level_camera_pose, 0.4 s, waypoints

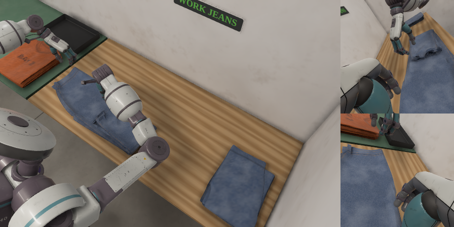R -317 1212 1006, 0 99 -12, -19 11 98, 49, tips 21 23 153, 30 93 155, 6 93 155. L -557 1163 1198, 9 100 -2, -96 9 25, 45, tips 21 -25 153, 30 -91 155, 6 -91 154. Base. Camera 1348, 4 81 58, 100 -4 0
R421803502500599488481511598049t500500500i500500500m500500500 L361791549509600498404509525045t500500500i500500500m500500500 B500500500

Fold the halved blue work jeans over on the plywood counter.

R403797504500600499451500587050i500499500
